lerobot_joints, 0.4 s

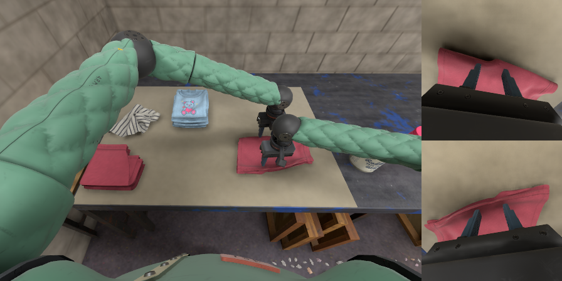R joints 54 60 -80 130 63 -85 66, 529 -246 876, 0 0 -100, -6 100 0, 49. L joints 87 0 -112 86 88 -68 -89, 678 -258 876, 0 0 -100, 6 -100 0, 47. Torso joints 769. Base. Head 0 52. Camera 139 -6 1522, 62 0 -79, 0 -100 0
{"right_j1.pos": 54.4, "right_j2.pos": 60.4, "right_j3.pos": -80.2, "right_j4.pos": 130.3, "right_j5.pos": 62.6, "right_j6.pos": -85.2, "right_j7.pos": 66.1, "right_grip.pos": 45, "left_j1.pos": 87.0, "left_j2.pos": -0.1, "left_j3.pos": -111.7, "left_j4.pos": 86.2, "left_j5.pos": 87.7, "left_j6.pos": -68.0, "left_j7.pos": -89.0, "left_grip.pos": 43, "t1.pos": 769.5, "forward.pos": 0.0, "left.pos": 0.0, "turn_left.pos": 0.0, "pan.pos": 0.0, "tilt.pos": 51.5}

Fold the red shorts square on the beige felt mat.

{"right_j1.pos": 53.4, "right_j2.pos": 60.1, "right_j3.pos": -82.3, "right_j4.pos": 128.5, "right_j5.pos": 60.1, "right_j6.pos": -82.5, "right_j7.pos": 65.7, "right_grip.pos": 42, "left_j1.pos": 85.0, "left_j2.pos": -0.8, "left_j3.pos": -112.7, "left_j4.pos": 84.6, "left_j5.pos": 86.3, "left_j6.pos": -66.8, "left_j7.pos": -89.1, "left_grip.pos": 41, "t1.pos": 768.5, "forward.pos": 0.1, "left.pos": -0.1, "turn_left.pos": 0.0, "pan.pos": -0.1, "tilt.pos": 51.5}
